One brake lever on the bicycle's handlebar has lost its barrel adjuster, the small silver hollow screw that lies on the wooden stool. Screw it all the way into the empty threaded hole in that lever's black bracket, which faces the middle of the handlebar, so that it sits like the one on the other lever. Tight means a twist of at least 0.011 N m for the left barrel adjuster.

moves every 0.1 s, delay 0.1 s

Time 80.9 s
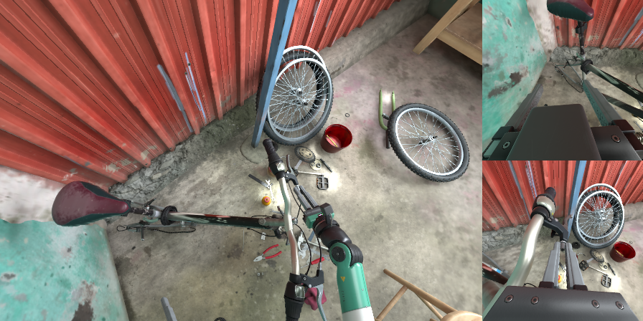C568 R549672291472552581596509528010e563624182 L437664200442566548564500576080e516604132

R497500500479507571500
R497499500477508577500
R498499500477508578500
R498498500477507576500
R499498500479506568500
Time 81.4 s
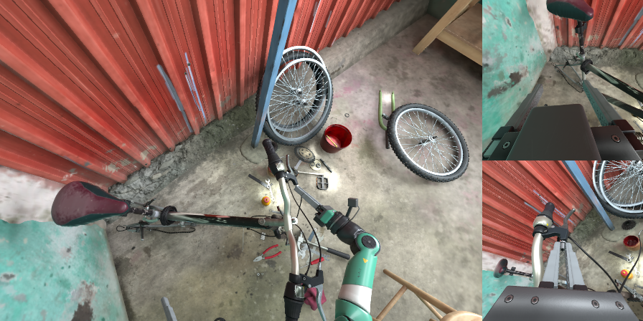C568 R548672291439531573553584509010e557628199 L437664200443566548565500576080e516604132

R499498501482505555500
R499499501487504539514
R499499501492502523500
hold
hold
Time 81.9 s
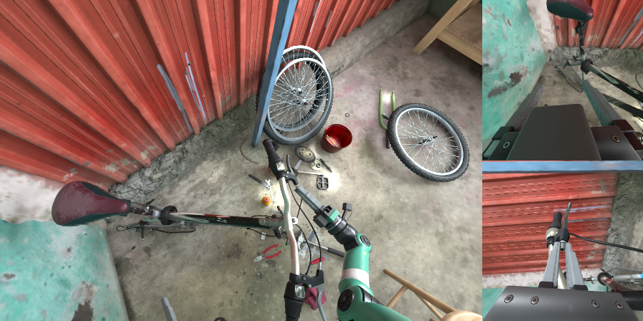C568 R548671291433500574486598488016e565629211 L437664200443566548565500576080e516604132

R500501500499500501500
hold
R500501500502499492500
R500501500507498475500
R500501499513496455500
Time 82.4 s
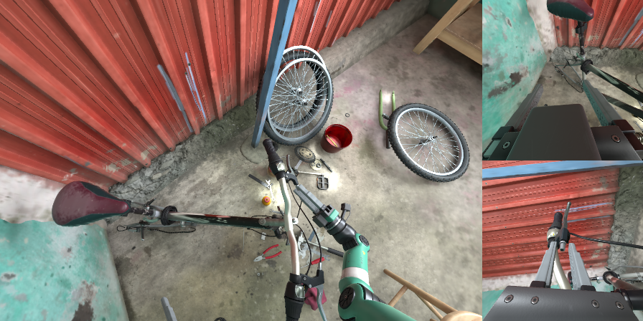C568 R548672291433499574484598486024e566629211 L437664200442566548564500576080e516604132

R500502499518495438500
R501502499522494427500
R502501500524493422500
R503500501524492422500
R504499501523493424500
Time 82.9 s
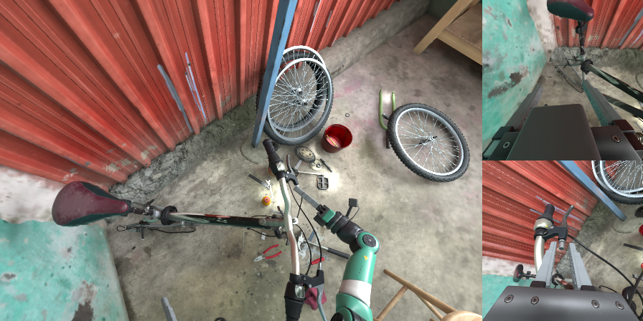C568 R548673290440533573555583508024e557628198 L437664200442566548564500576080e516604132

R504497501521493432500
R504495501518495445500
R503493502514496462476
R501494502509498478500
hold
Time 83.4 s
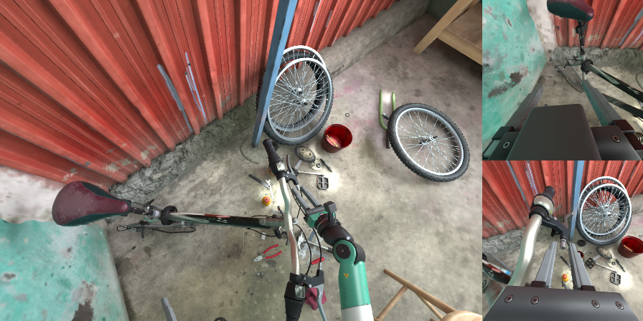C568 R549673291472553580596510527024e563624182 L437664200442566548564500576080e516604132

hold
R500500500501500499500
hold
hold
hold
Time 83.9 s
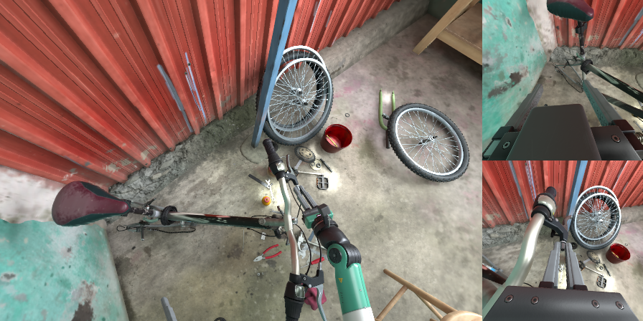C568 R549672291476552582596499529010e565624181 L437664200442566548565500576080e516604132

hold
R500500500498501508500
R499500500495502515500
R499500500493502521500
R499500500493503523500
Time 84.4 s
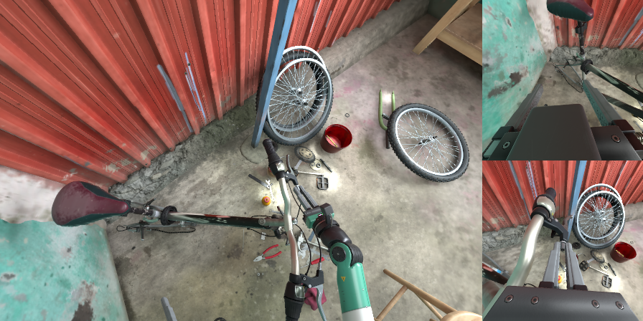C568 R549672291470552580595511528010e562624182 L437664200442566548564500576080e516604132

R499500500493503524500
R499500500493503525500
R499500500493502525500
R499500500493502525500
R499500500493503524500
